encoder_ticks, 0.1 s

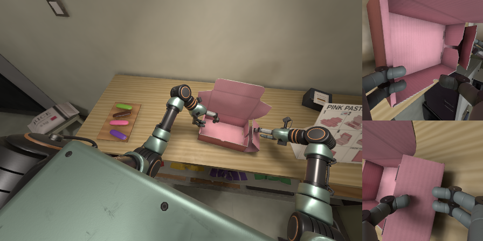R joints 21 14 80 52 -83 74, 597 -192 82, 31 61 -73, 36 -78 -51, 31, tips 0 -27 130, 12 21 131, -12 22 131. L joints 19 -5 90 37 -99 107, 529 52 103, 9 -66 -74, 8 -74 67, 47, tips 0 33 129, 12 -32 131, -12 -31 131. Torso joints 766. Base. Camera 113 28 697, 52 23 -82, 41 -91 0
2292,2205,2957,2642,1107,2885,31,0,-27,130,12,21,131,-12,22,131,2260,1993,3075,2474,924,3270,47,0,33,129,12,-32,131,-12,-31,131,766,0,0,2048

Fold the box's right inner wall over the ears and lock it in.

2279,2155,2977,2607,1118,2887,39,0,-31,130,12,25,131,-12,25,131,2252,2005,3043,2506,952,3253,61,0,33,129,12,-42,133,-12,-49,134,765,0,0,2048
